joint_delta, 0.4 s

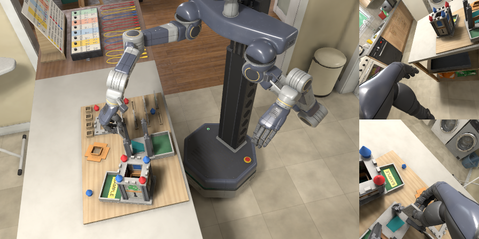R joints 3 98 -85 42 75 -86 58, 652 -33 227, -25 13 -96, 91 -30 -28, 1, tips 15 39 124, 21 56 125, 4 54 125, -12 51 121, -28 52 110. L joints -77 -66 147 121 90 -113 5, 275 412 279, 0 0 -100, -100 0 0, 96, tips 15 12 123, 21 -106 124, 4 -106 125, -13 -107 122, -28 -104 102. Torso joints 546. Base. Camera 970 745 1219, -41 -49 -77, -74 67 -3

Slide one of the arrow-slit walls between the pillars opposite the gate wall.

R550521442706411534667499t501513496i499492497m499497499r500498499l500500500 L499498501498501500501500 T499 B500500500
